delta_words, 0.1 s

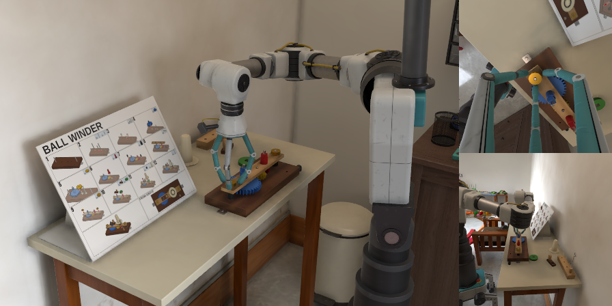R 11 793 1497, 0 100 0, 18 0 98, 36, tips 0 -24 199, 21 13 200, -21 12 199. Base. Camera 869, 0 43 90, 100 -1 0

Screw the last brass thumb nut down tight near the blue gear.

R left 1 near 1 ccw 37 open 1t500500500i500500500m501499500 B500500500
